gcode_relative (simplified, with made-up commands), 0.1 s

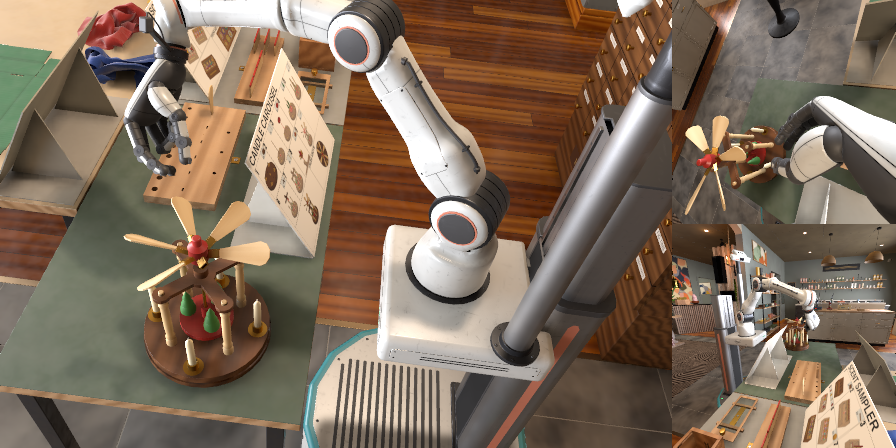R 619 -61 268, -56 65 -52, 78 18 -60, 24, tips 21 44 177, 34 89 178, 9 90 178, -14 57 94, -30 56 85. Base. Camera 286 770 1059, 1 -68 -74, -99 -10 9

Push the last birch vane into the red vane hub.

G91 G1 X3.2 Y-22.3 Z-4.8 A-2.5 B-2.6 C1.0 S23.8
